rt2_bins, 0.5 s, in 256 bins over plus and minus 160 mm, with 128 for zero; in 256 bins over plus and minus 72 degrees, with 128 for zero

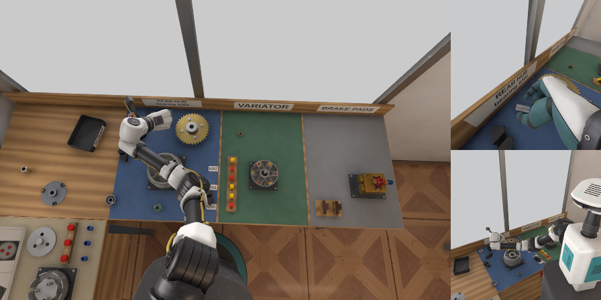R 404 -633 60, 33 -39 -86, -77 -64 0, 19, tips 15 23 125, 15 71 125, 6 44 74, -10 40 66, -22 39 60. Base. Camera -32 -264 1074, 12 -30 -95, -92 -38 1

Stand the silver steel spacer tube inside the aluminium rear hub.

0 128 118 112 149 145 136 203 128 128 128 128 128 128 128 128 128 128 128 128 128 128 128 128 128 128
